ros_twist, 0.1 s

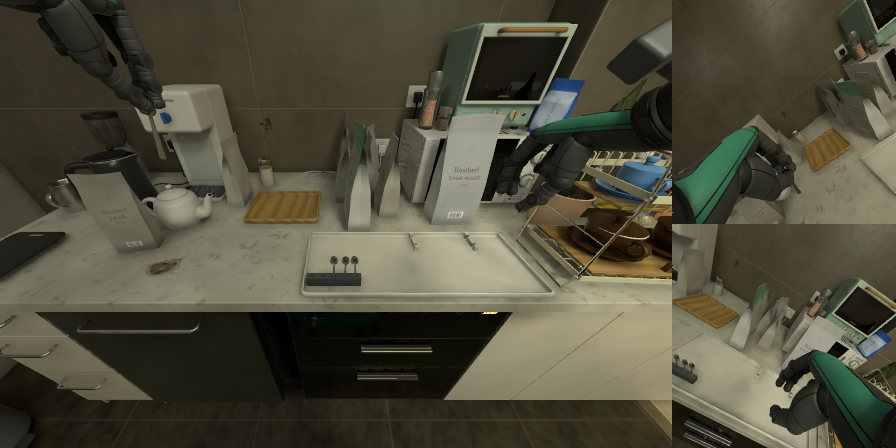R 432 -268 314, 16 14 -98, 99 -2 16, 25, tips 15 26 125, 24 66 126, 6 66 126, -10 40 66, -22 39 60. L 439 227 437, 37 0 -93, -93 1 -37, 0, tips 15 -40 124, 24 -50 125, 5 -52 125, -10 -42 56, -22 -42 51. Base. Head 0 30. Camera 137 0 472, 81 0 -58, 0 -100 0

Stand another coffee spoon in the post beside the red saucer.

right_twist: {linear: {x: 0.075, y: 0.178, z: -0.151}, angular: {x: 0.16, y: 0.02, z: 0.00}}
right_gripper: {position: 0.007}
right_thumb: {thumb_x: -0.005, thumb_y: 0.017, thumb_z: 0.004}
right_index: {index_x: 0.000, index_y: 0.000, index_z: 0.000}
right_middle: {middle_x: 0.000, middle_y: 0.000, middle_z: 0.000}
right_ring: {ring_x: 0.000, ring_y: 0.000, ring_z: 0.000}
right_little: {little_x: 0.000, little_y: 0.000, little_z: 0.000}
left_twist: {linear: {x: 0.000, y: 0.000, z: 0.000}, angular: {x: 0.00, y: 0.00, z: 0.00}}
left_gripper: {position: 0.000}
left_thumb: {thumb_x: 0.000, thumb_y: 0.000, thumb_z: 0.000}
left_index: {index_x: 0.000, index_y: 0.000, index_z: 0.000}
left_middle: {middle_x: 0.000, middle_y: 0.000, middle_z: 0.000}
left_ring: {ring_x: 0.000, ring_y: 0.000, ring_z: 0.000}
left_little: {little_x: 0.000, little_y: 0.000, little_z: 0.000}
cmd_vel: {linear: {x: 0.000, y: 0.000}, angular: {z: 0.00}}
head: {pan: 0.00, tilt: 0.00}
